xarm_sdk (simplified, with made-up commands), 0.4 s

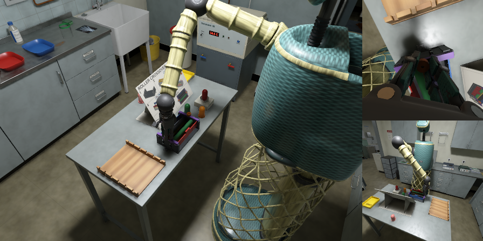R 583 146 104, 0 0 -100, 74 -67 0, 23. Base. Camera 134 951 1105, 30 -65 -70, -91 -42 0
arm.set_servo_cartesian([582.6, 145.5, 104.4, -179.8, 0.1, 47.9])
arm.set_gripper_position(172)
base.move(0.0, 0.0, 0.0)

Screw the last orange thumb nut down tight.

arm.set_servo_cartesian([583.7, 145.8, 103.2, -180.2, 0.2, -2.1])
arm.set_gripper_position(0)
